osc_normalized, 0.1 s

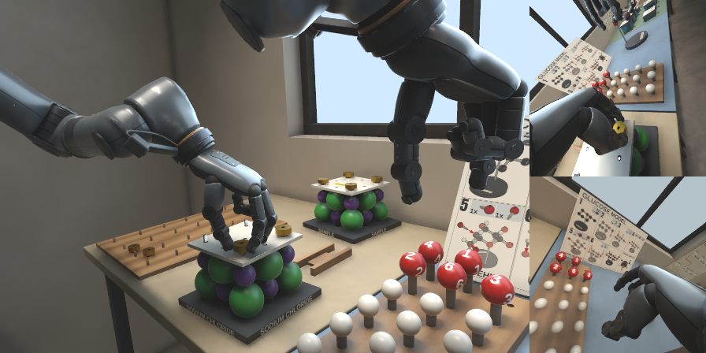R 502 -400 244, 0 0 -100, 92 -40 0, 40, tips 17 8 124, 27 84 125, 6 44 75, -13 40 67. L 439 -129 132, 0 0 -100, -69 72 0, 19, tips 17 -29 123, 25 -65 125, 6 -64 124, -13 -41 61. Base. Camera 174 -570 329, 57 80 -20, 80 -59 -8

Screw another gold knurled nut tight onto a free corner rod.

[0.000, 0.000, 0.000, 0.000, 0.000, 0.000, 0.18, 0.000, 0.000, 0.000, 0.000, 0.000, 0.000, 0.000, 0.000, 0.000, 0.000, 0.000, 0.000, 0.002, 0.001, 0.000, 0.000, 0.000, -0.259, 0.93, 0.000, 0.000, 0.000, 0.000, 0.000, 0.000, 0.000, 0.000, 0.000, 0.000, 0.000, 0.000, 0.000, 0.000, 0.000]
